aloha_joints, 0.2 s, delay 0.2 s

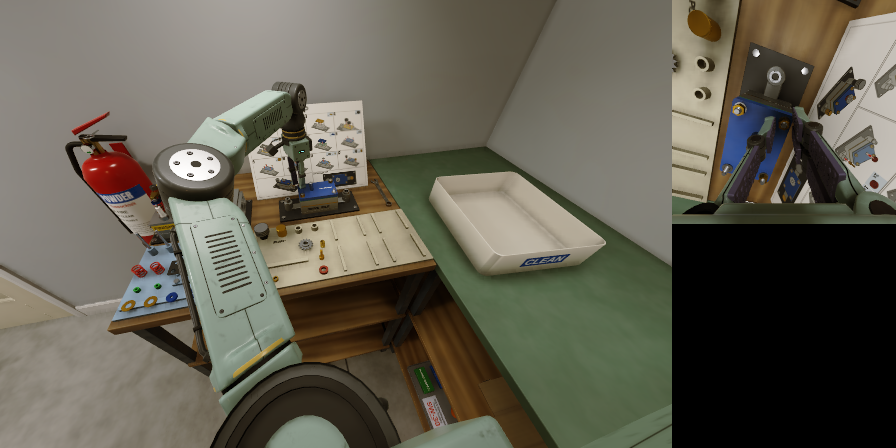R joints -22 111 102 59 66 91 -140, 867 -84 96, 0 0 -100, 97 26 0, 21. Torso joints 598. Camera 234 -23 511, 68 -20 -70, -28 -96 0
[-0.384, 1.938, 1.776, 1.026, 1.155, 1.594, -2.440, 0.17, 0.598]

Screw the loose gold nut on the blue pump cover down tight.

[-0.384, 1.937, 1.776, 1.026, 1.156, 1.594, -2.434, 0.05, 0.598]
